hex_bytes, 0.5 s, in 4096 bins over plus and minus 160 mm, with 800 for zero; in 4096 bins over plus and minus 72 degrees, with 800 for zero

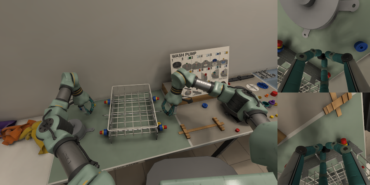R 168 632 484, -14 98 -17, -72 -22 -66, 12, tips 0 -11 145, 14 6 146, -15 5 146. L -324 639 509, 15 99 -6, -95 16 28, 13, tips 0 12 144, 15 -6 146, -15 -6 146. Base. Camera 1571, -1 69 72, 100 2 0

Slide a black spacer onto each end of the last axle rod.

6B67498C477670DAA3FFF80080080080080080080080080084666E93C9667646A3FFF800800800800800800800800800800800800
